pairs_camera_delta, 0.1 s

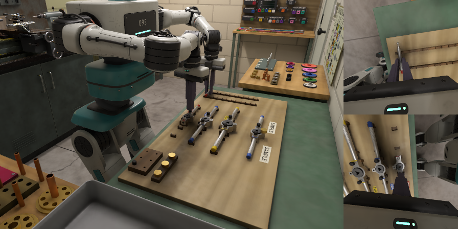R 74 -32 992, 1 90 44, -75 -29 60, 0. L 183 -115 1233, 0 89 45, 90 19 -38, 11. Base. Camera 483, 0 -90 -45

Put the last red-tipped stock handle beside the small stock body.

R: position x=+0 y=+11 z=+5 rotation rx=+0.1 ry=-0.1 rz=+0.3 grip=+1 | L: position x=+1 y=+0 z=+0 rotation rx=+0.0 ry=+0.0 rz=+0.1 grip=-11 | base forward=+0 left=+0 turn_left=+0.0
